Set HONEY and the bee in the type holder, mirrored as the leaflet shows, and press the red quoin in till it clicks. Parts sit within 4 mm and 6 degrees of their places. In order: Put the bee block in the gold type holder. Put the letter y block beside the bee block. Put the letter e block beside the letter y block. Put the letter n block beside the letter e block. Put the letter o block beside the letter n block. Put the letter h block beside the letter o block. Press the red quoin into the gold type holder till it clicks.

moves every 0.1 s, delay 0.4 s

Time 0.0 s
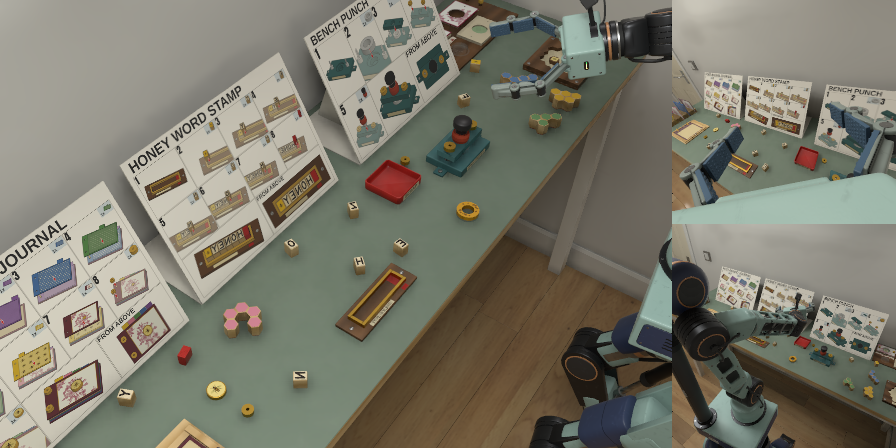C546 R566700535405529513508484598138e686644466

hold
Re504501503
Re511502509
Re516503513
Re517504515
Re518505516
Re518506517
Re519508518
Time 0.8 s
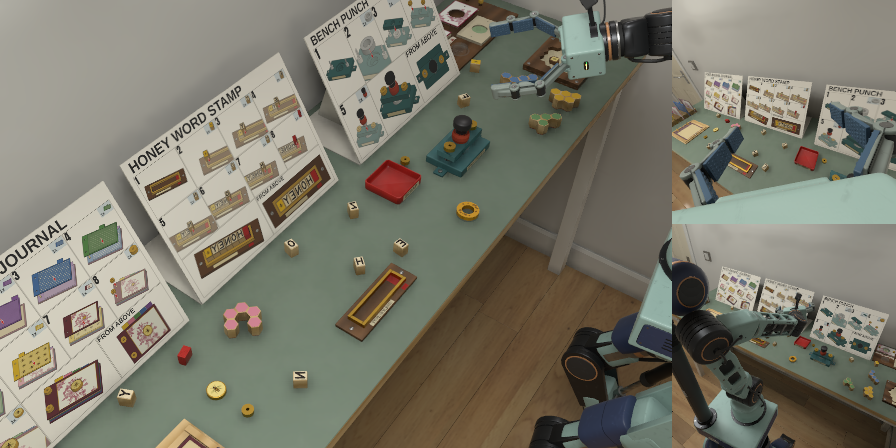C546 R566700535405529513508484598138e689644468

Re519509519
Re519509520
Re519510522
Re518511523
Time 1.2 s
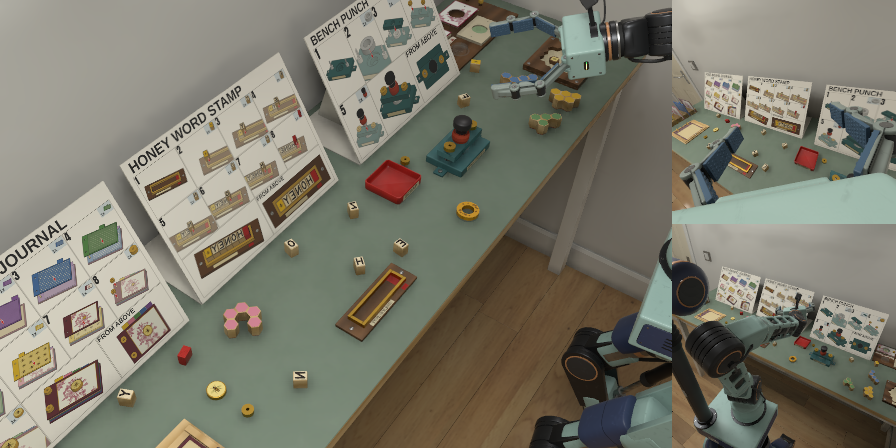C546 R566700535405529513508484598138e696646475

Re517512522
Re515512522
Re513512521
Re510511518
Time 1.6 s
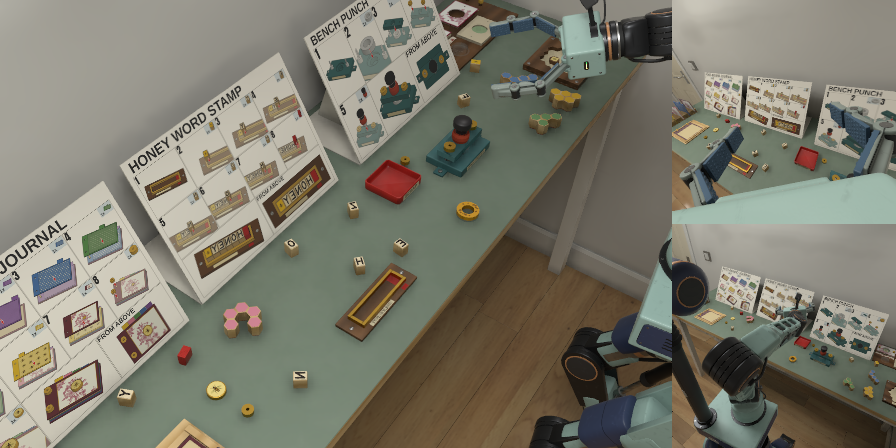C546 R566700535405529513508484598138e705650484

R500501500e508510514
R500501500500500500460e506508512
R499501504499501500460e502504509
R498502510499503499460e498501508
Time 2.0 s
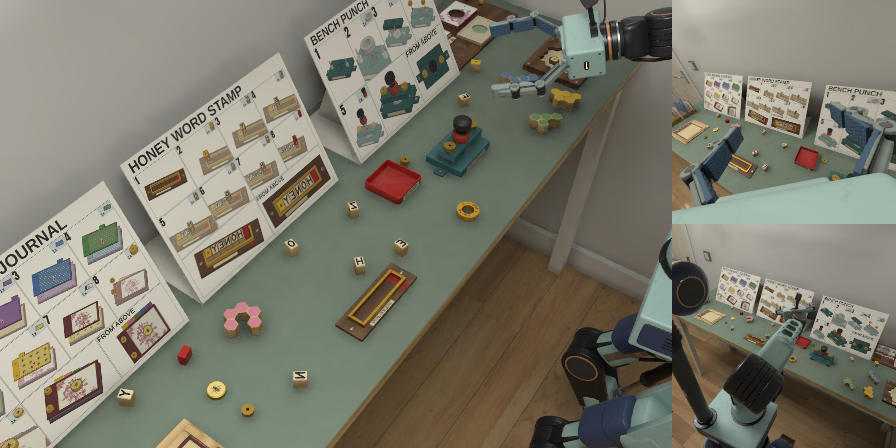C546 R566700535405529513508484598138e712656494

R498507522499507498460e496501512
R499511534499511498460e495503519
R501517547498516497460e495509531
R504523554496520496460e492510536
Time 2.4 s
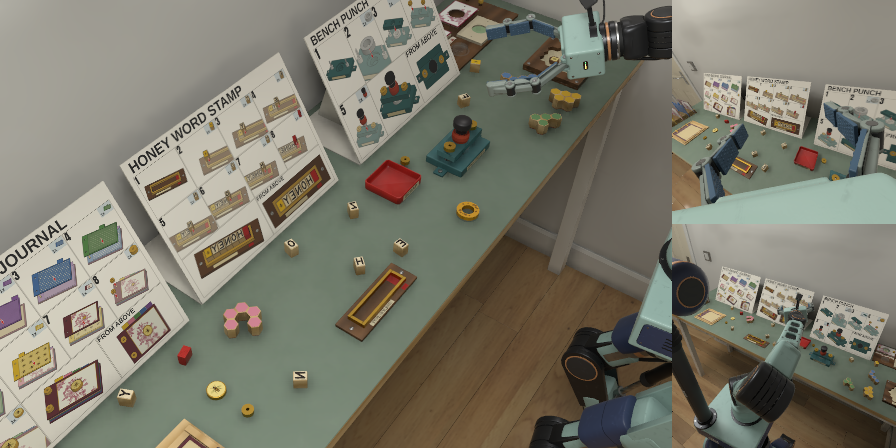C546 R566700536405529514510485598119e714659500

R506530557496523496471e487510538
R507533556496524496500e481509537
R508536554496523497500e476507535
R510540553495524497500e471506533
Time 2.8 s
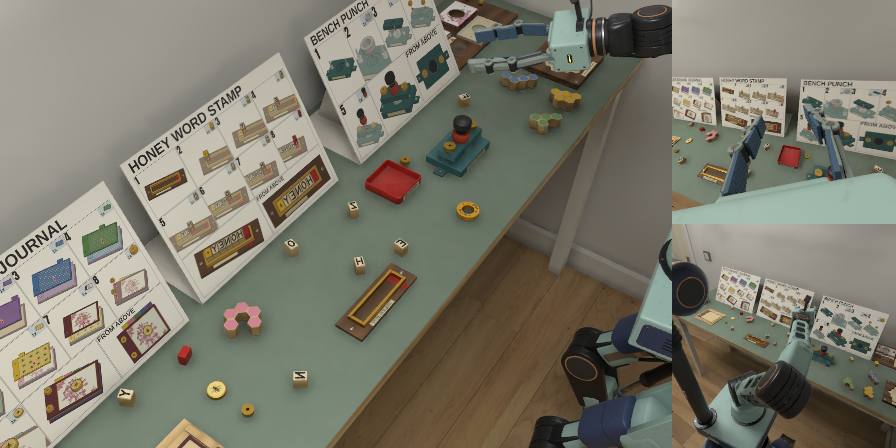C546 R566706553411534530527487595061e712662509

R510541551495524497500e467506532
R511543551495524497500e464508533
R511543550495523498500
R512544549495524498500
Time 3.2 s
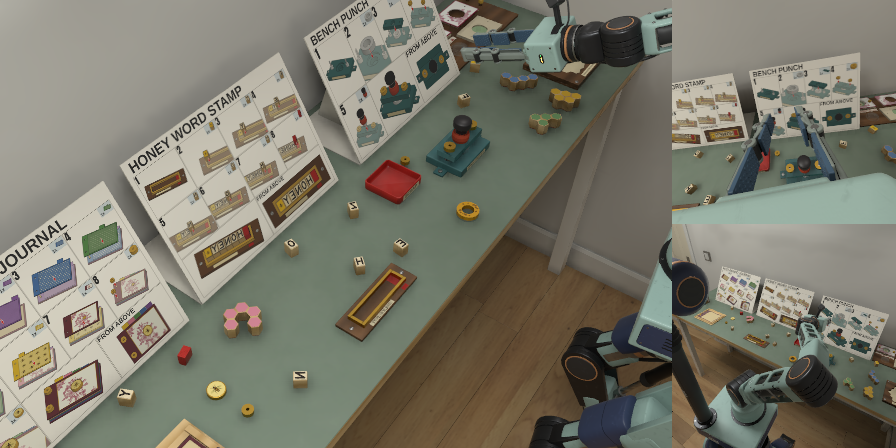C546 R569721577427540556557490582039e705666526

R512543548495524499500
R512542549494524499500
R513541550494524500500
R514538550494525500500
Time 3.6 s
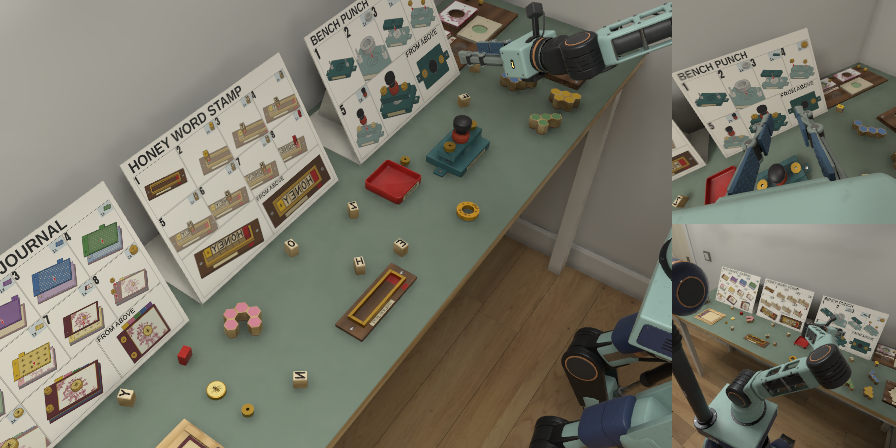C546 R573739600451547573581494558039e690671540

R513534547494524500500
R511527542495522501500
R511521536497519501500
R508516529497515501500
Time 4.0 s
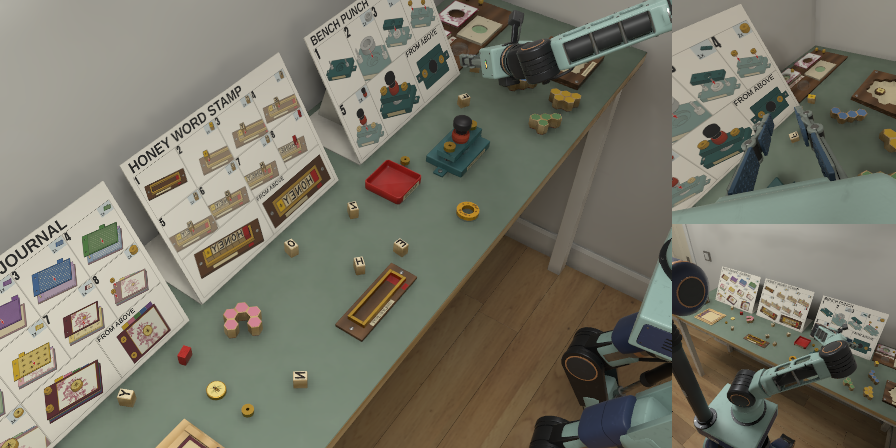C546 R578757621480554582597497526039e675682553

R506511521498510501500
R504507513499506501500
R502503506500503501500
hold
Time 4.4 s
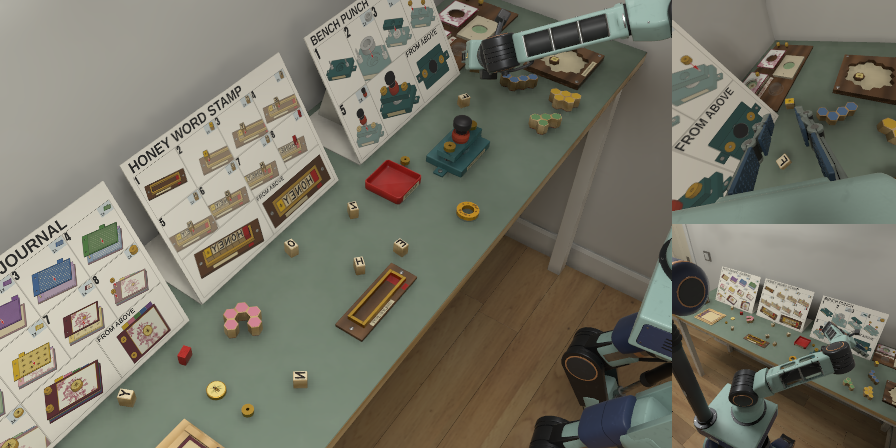C546 R583768639504559581600499496039e661695561

hold
R500504504500501500500
R500508508500502500500
R500514515500504500500
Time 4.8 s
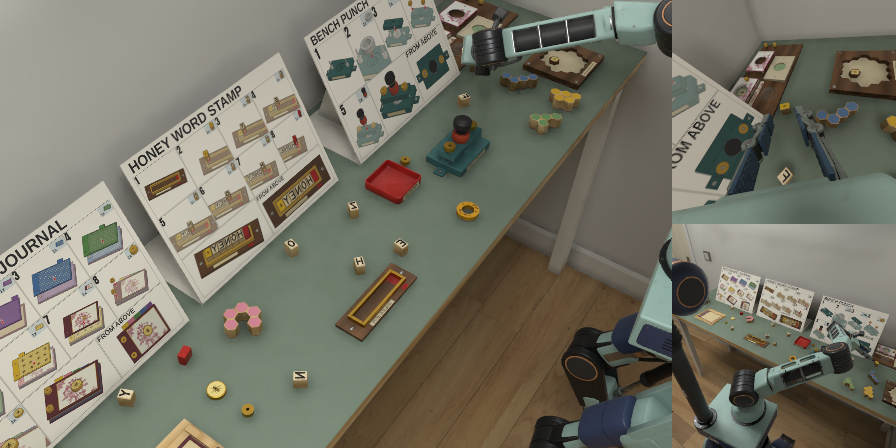C546 R584770644510561579599500487039e657699563

R501518521500504500500
R502521524500503500500
R504520524500502500500
R504517521
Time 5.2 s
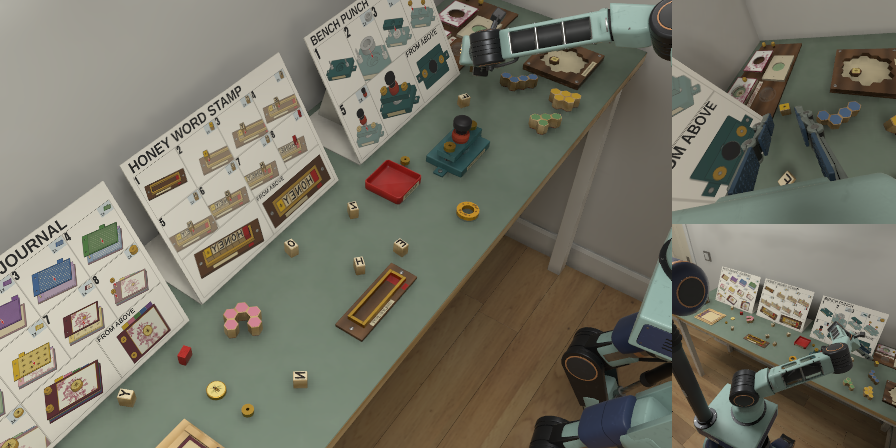C546 R584773646512561579599500485039e655701564

R504513516e494510502
R502508511
R501504506
R501502503
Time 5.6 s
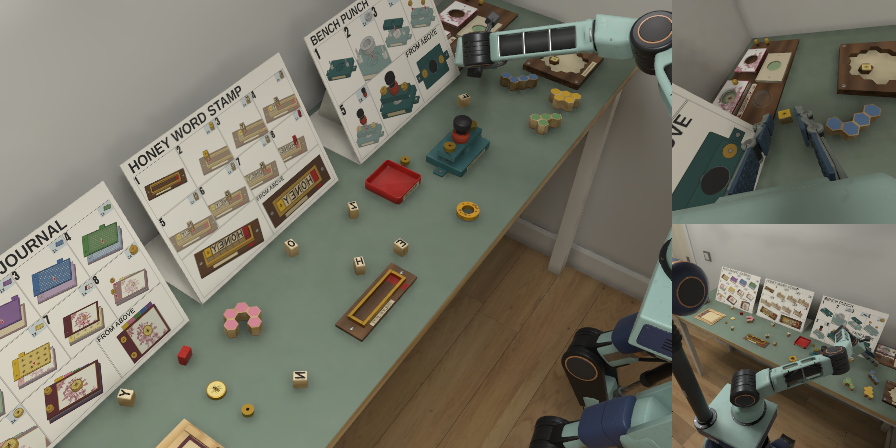C546 R585781656516561578598500480039e650710566

hold
R500500500
hold
R500500500500500500473
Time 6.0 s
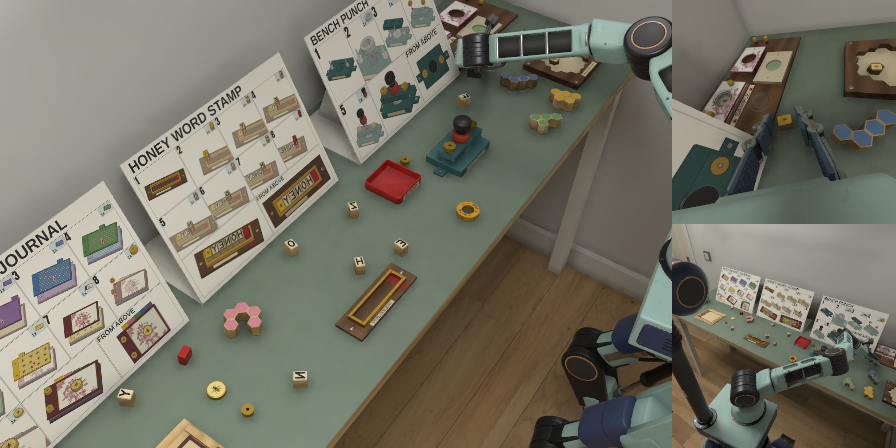C546 R586785661516561578598500480039e648714566

hold
R500500500
hold
hold
hold
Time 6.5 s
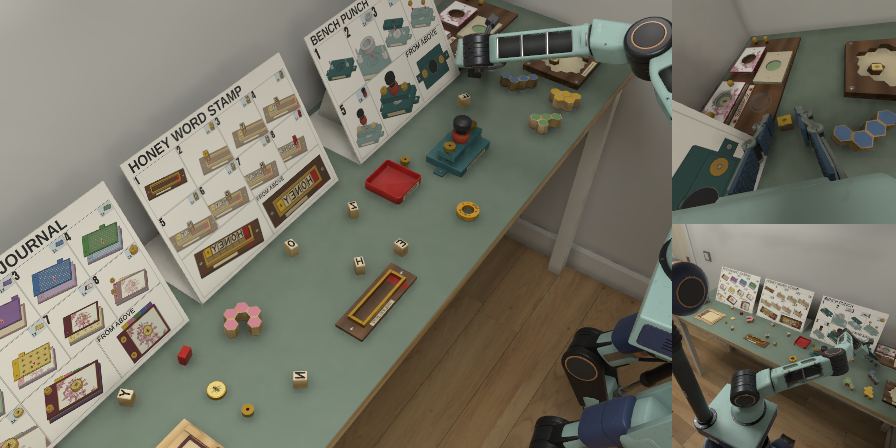C546 R586785661516561578598500480037e648714566

R500499500
R500494500
R499486498
R495475490500498500500
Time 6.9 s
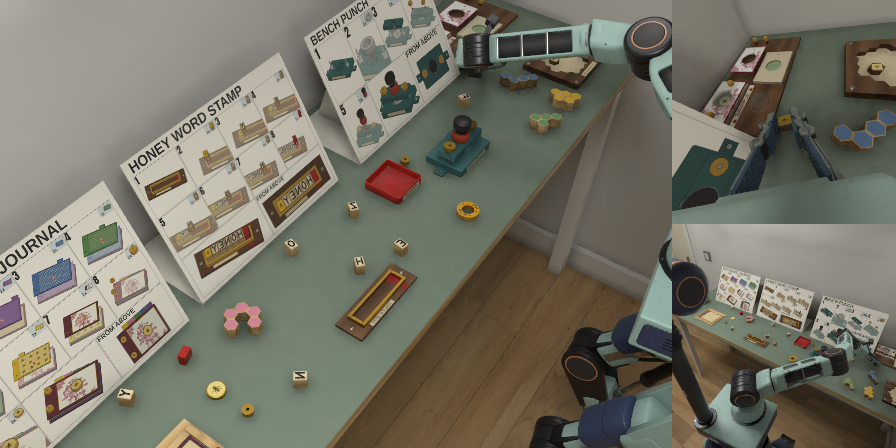C546 R586785661516561578598500480022e648714566

R489468481500494500500
R481468467500490500500e513469493
R473472455500487500500e513468491
R468484448500485500500e510475492
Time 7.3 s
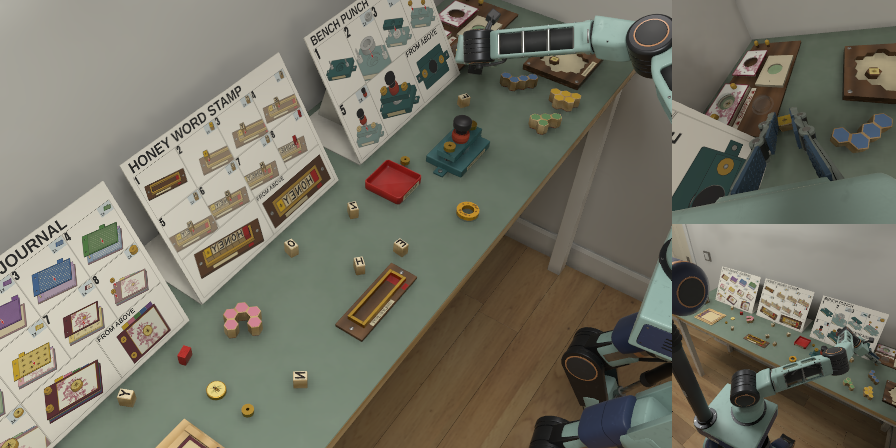C546 R586781660515561578598500481022e649712566

R466494444499483500500e508482494
R465500443499481500500e506486495
R465501444499481500500
R464501443499480500500
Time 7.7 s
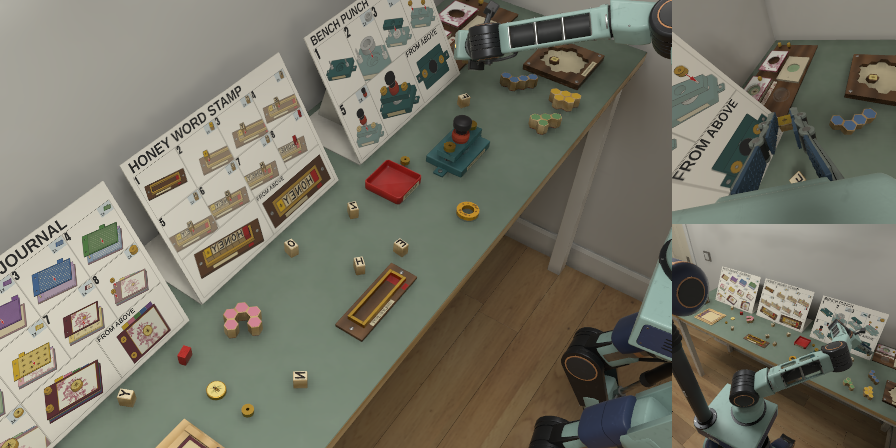C546 R577768644502560580600500497022e655700563

R463500443500479500500
R463500442500478500500
R463500442499477500500e499494497
R465501443499477500500e499494497
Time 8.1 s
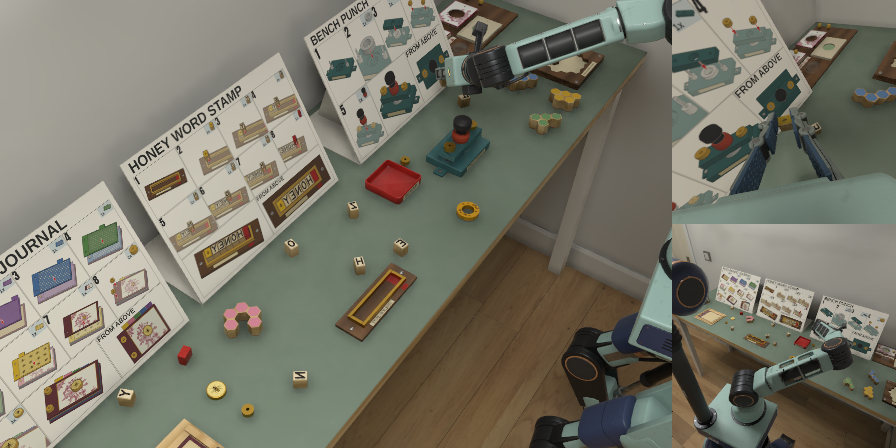C546 R562767619480560577597500525022e658693561

R465500441499475500500
R466500440500474500500
R468500442500474500500
R469500439499472500500
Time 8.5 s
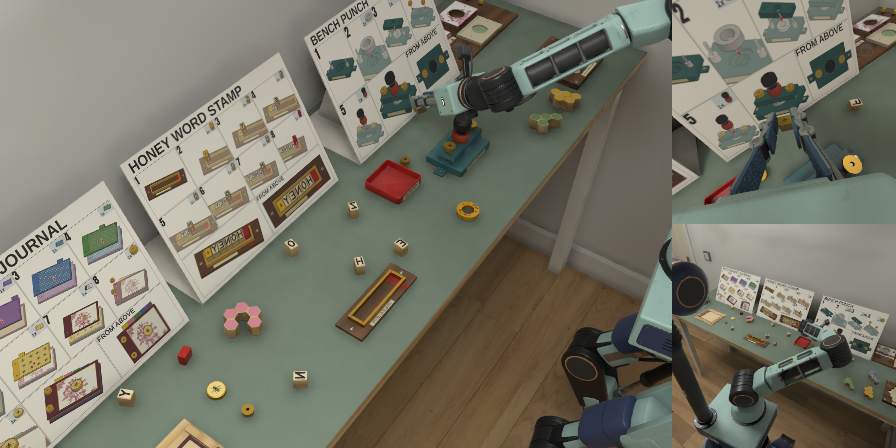C546 R546767594456560567584500555022e657691559

R471500439499471501500
R474500439499470501500e495497498
R475500437499469500500
R479499435500468500500
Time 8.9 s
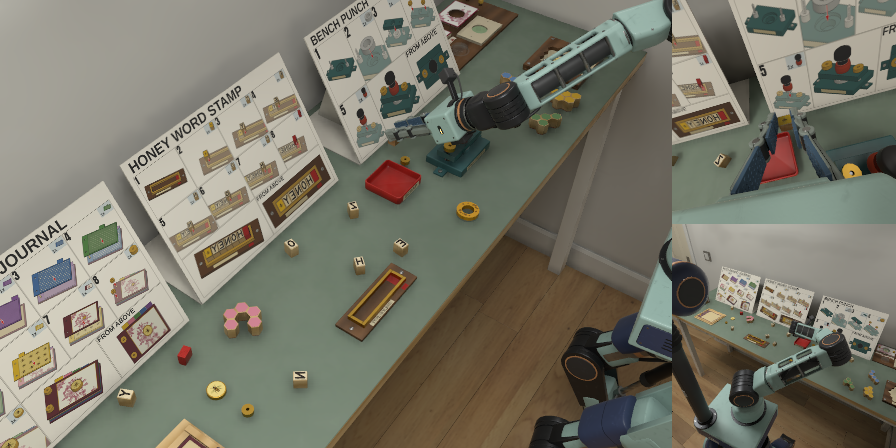C546 R532767568435561545557499582022e655690559

R483500436500467500500
R487500435499467500500
R490500435499467500500
R493499435499468500500
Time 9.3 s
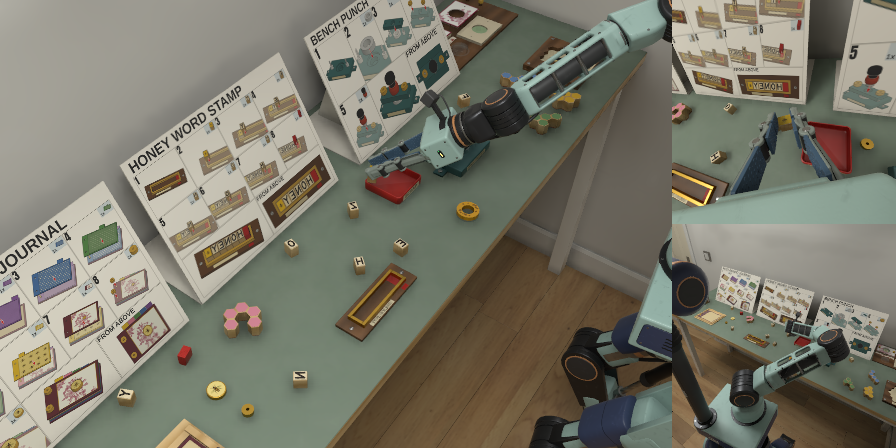C546 R521767540422561512515499599022e652689558

R496498436500469500500e458473460
R500499437500470500500e466491475
R502500442500472500500e473506491
R503500450500476500500e478513499
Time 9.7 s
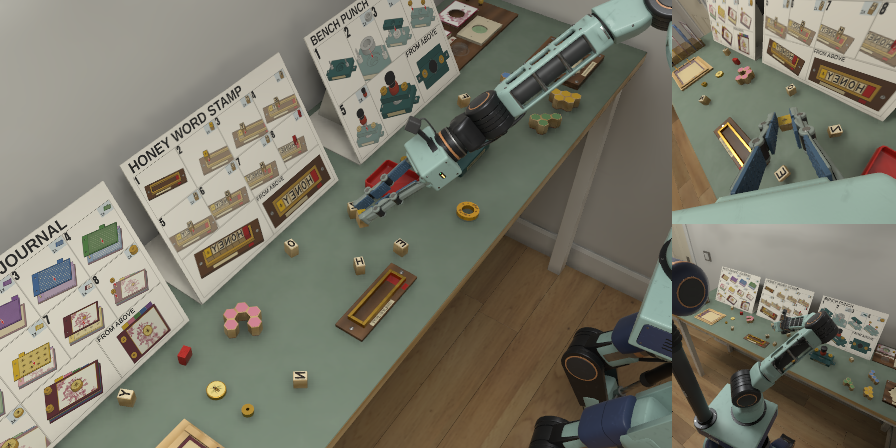C546 R516768511425561473465500594022e641677548

R503503461500482500500e482515503
R502512475500489500500e486520508
R500519488500495500500e489521510
R500518496e493516509
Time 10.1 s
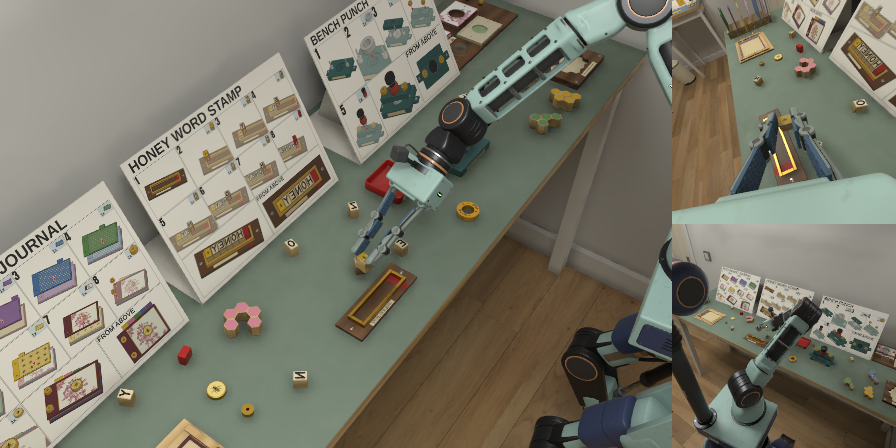C546 R516767484444561444429500570022e626672537

R500512499e496509505
R500506500500500500500
hold
hold
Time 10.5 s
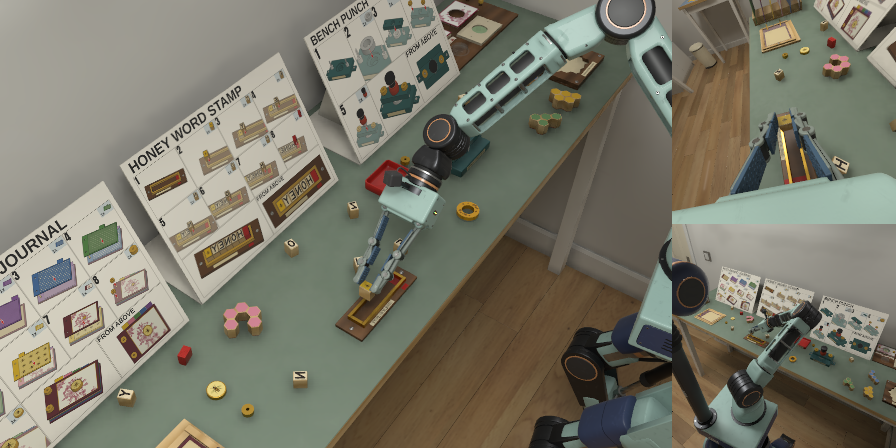C546 R516773475453561436419500559022e619679539

hold
R500501499
R499503498
R499504497
R499504497500499500500
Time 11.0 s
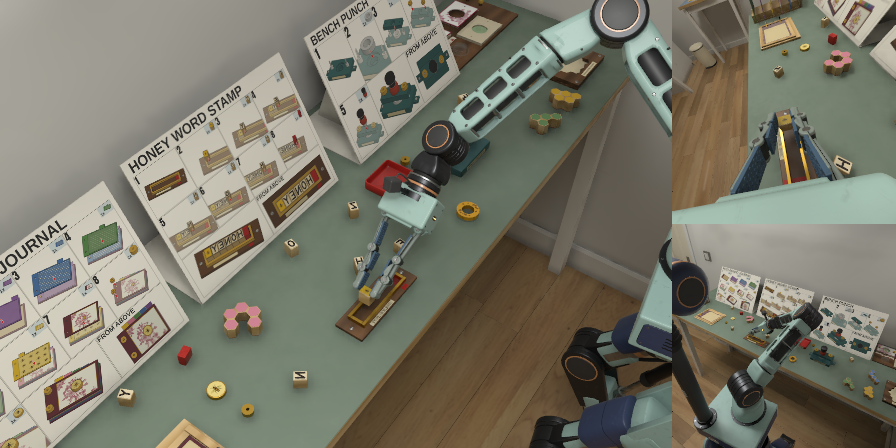C546 R516775475453561436419500559022e618682541

R499504496
R498504497
R498504498
R498505498
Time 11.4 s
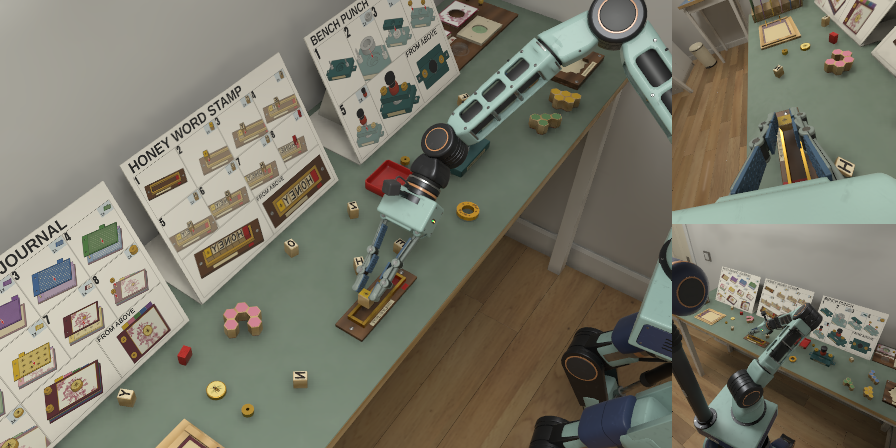C546 R516777474453561436419500559022e617683541

R499505498
R499505498
R499505498
R498505498
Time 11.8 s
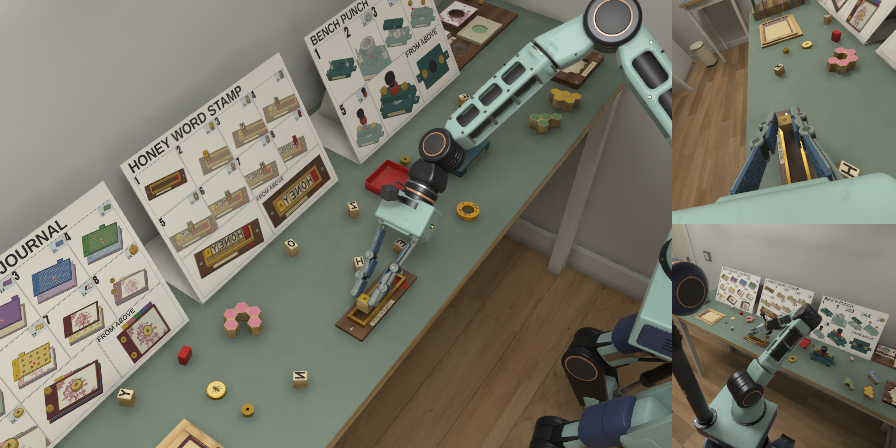C546 R515779473454561436419500558022e616684541

R498505498
R499505498
R499505498
R498505498
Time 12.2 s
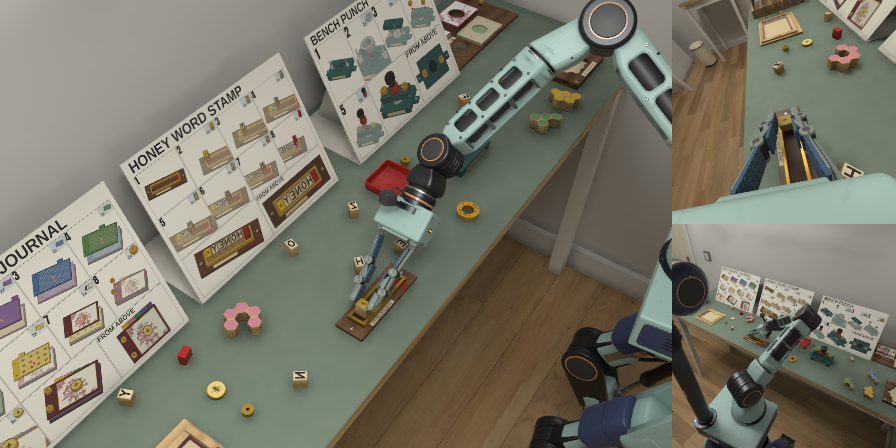C546 R515781472454561436419500558022e614686541

R498505498
R500500500
hold
hold
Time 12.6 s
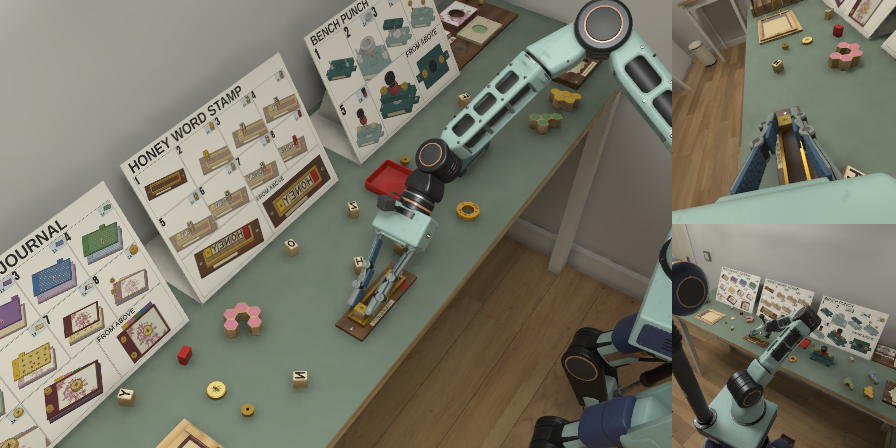C546 R514783471454561436419500558022e613688541

hold
hold
hold
R500500500500500500517
hold
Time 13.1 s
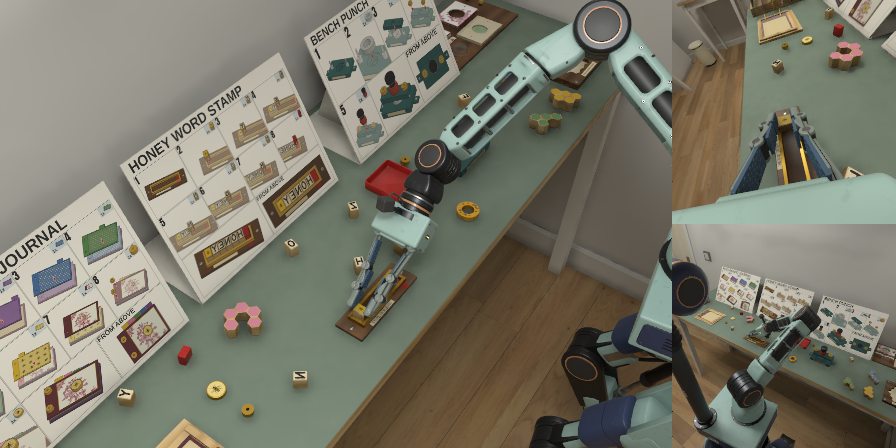C546 R514783471454561436419500558022e613688541

hold
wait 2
R501496501
R501490502
R502479503
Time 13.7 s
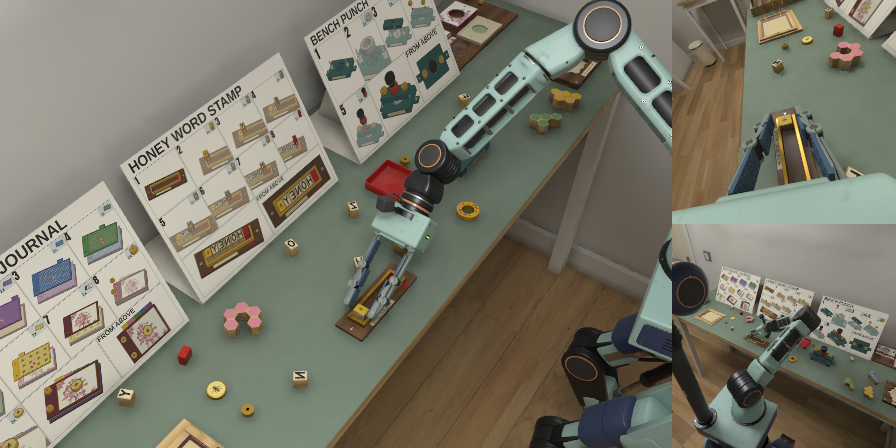C546 R514783471454561436419500558040e613688541

R504468505
R505464505
R503467505
R502476504
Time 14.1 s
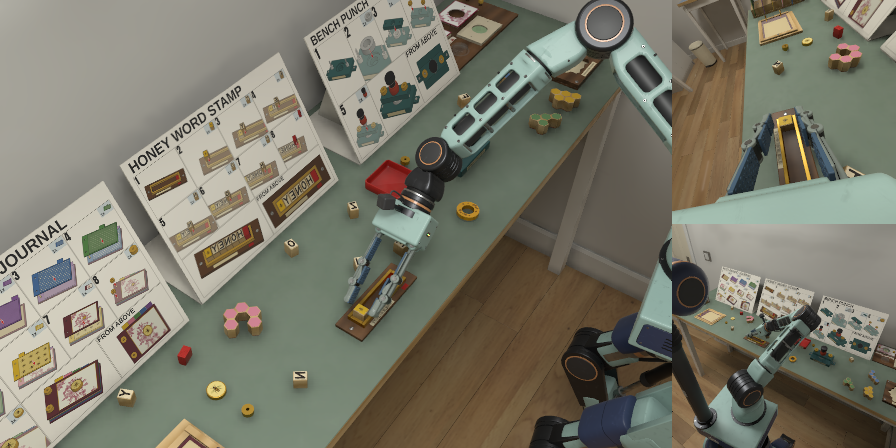C546 R514781471454561436419500558039e613687541

R501484502
R501492501
hold
hold
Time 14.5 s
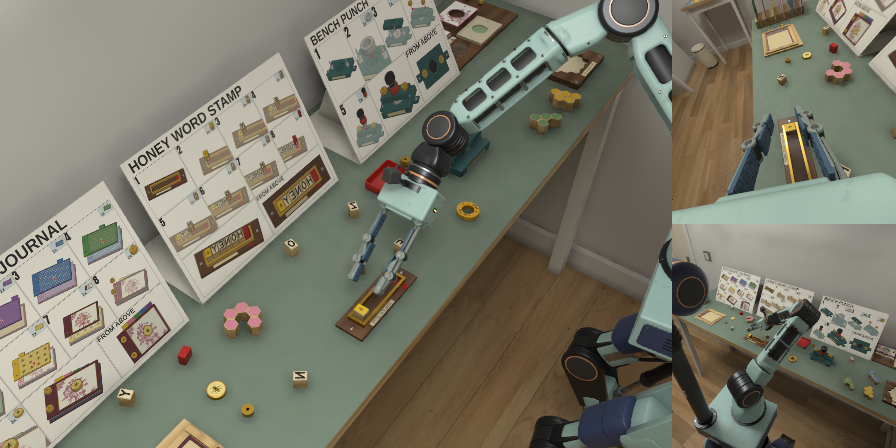C546 R516767473453561436419500559039e620676537

hold
B500501500
B501503500
B501505499
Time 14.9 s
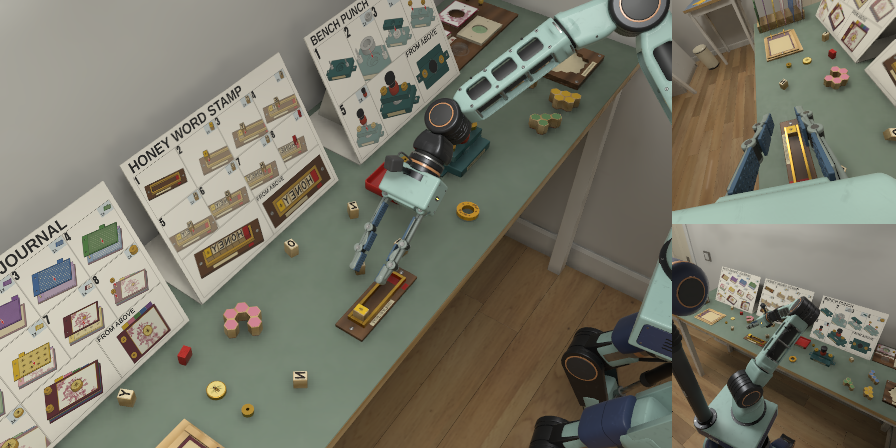C546 R517763474454561436419500558039e622673536

R499500500 B502508499
B502511499
B503513499
B503516498
B504518498
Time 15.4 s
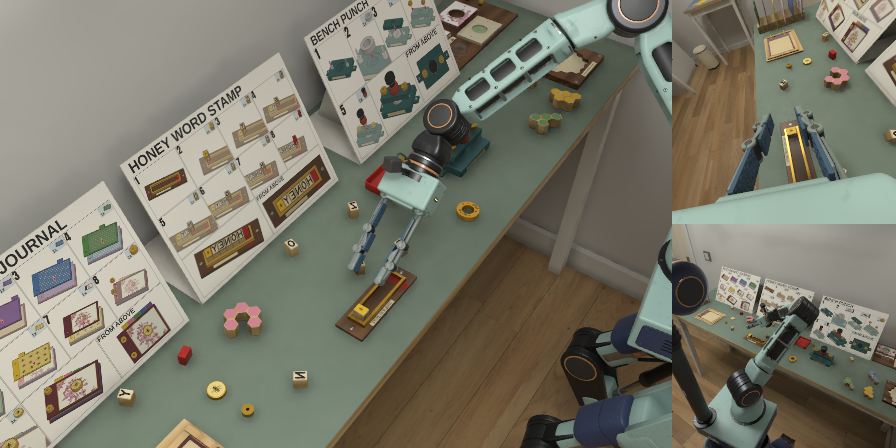C546 R516763473454561436419500559039e621674535

B504520497
B505522497
B506524497
B506527497
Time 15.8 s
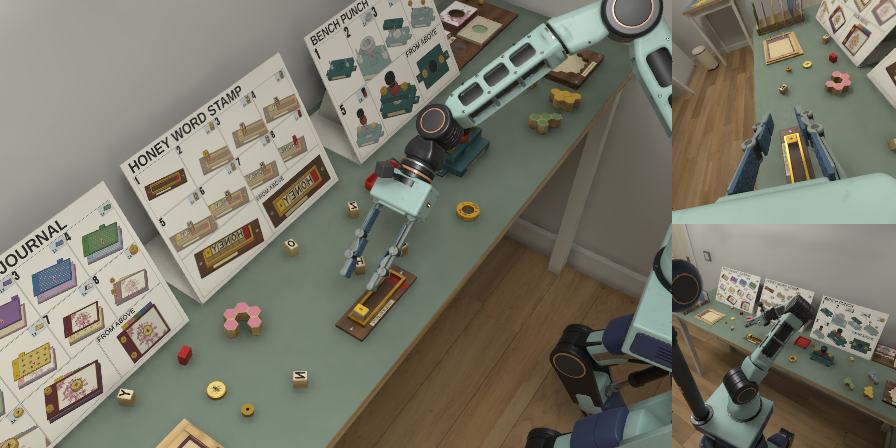C546 R512763470453561436419500559039e617674531

R500500500 B506529497
B506530497
B507531496
B507533496
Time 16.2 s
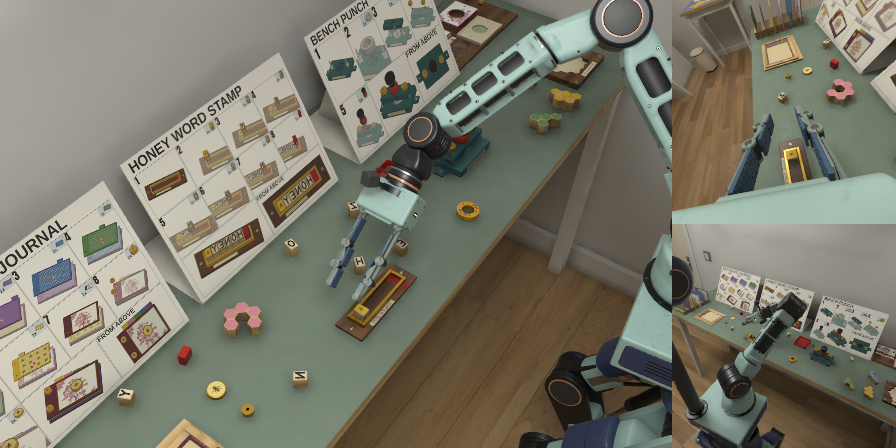C546 R505763464453561436420500560039e611673524

B508535496
B508536496
B508537496
B508538495
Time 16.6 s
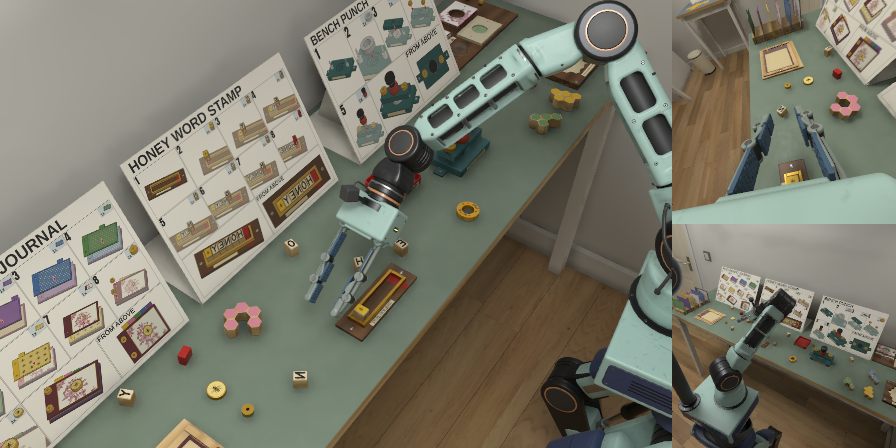C546 R496763455452561437420500560039e603673515

B509539495
B509539496
B509540496
B508539495
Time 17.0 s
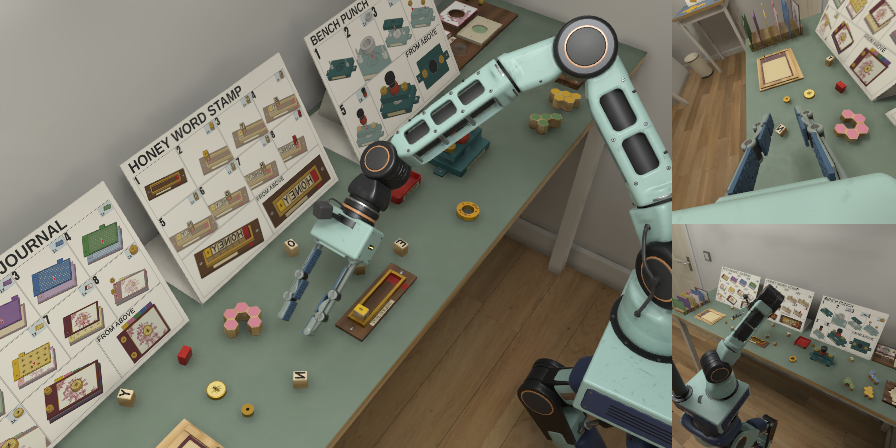C546 R486763445451561437421500561039e593673503

B508539495
B509540495
B509540496
B508539496
